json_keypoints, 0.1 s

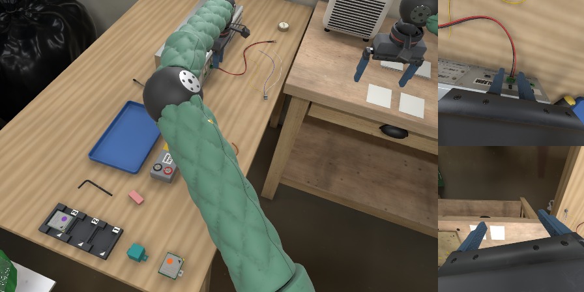R 737 60 1090, 0 0 -100, 0 100 0, 110. L 962 515 905, 0 0 -100, -97 26 0, 28. Base. Camera 12 442 1660, 61 3 -79, 11 -99 5
{"right": {"points": [737.6, 59.8, 1210.1, 737.4, -5.5, 1090.2, 737.4, 124.5, 1089.9]}, "left": {"points": [961.8, 514.5, 1025.4, 938.9, 521.3, 905.3, 985.7, 508.9, 905.5]}, "base": [0.0, 0.0, 0.000]}

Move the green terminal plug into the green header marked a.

{"right": {"points": [737.7, 59.6, 1210.1, 737.4, -5.7, 1090.3, 737.5, 124.3, 1090.0]}, "left": {"points": [959.7, 522.0, 1009.0, 936.9, 528.7, 888.9, 983.7, 516.3, 889.1]}, "base": [0.1, 0.1, 0.000]}
